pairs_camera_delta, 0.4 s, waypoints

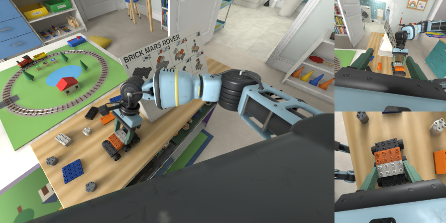R -179 94 532, -35 79 50, -72 -57 39, 64. L -404 6 298, 76 -40 51, 62 69 -38, 86. Base. Camera 543, 0 -57 -82

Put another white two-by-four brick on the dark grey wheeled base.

R: position x=+34 y=-32 z=-49 rotation rx=-1.7 ry=+3.8 rz=+8.7 grip=+9 | L: position x=-25 y=+43 z=+130 rotation rx=-17.5 ry=-20.0 rz=-6.8 | base forward=+0 left=+0 turn_left=+0.0
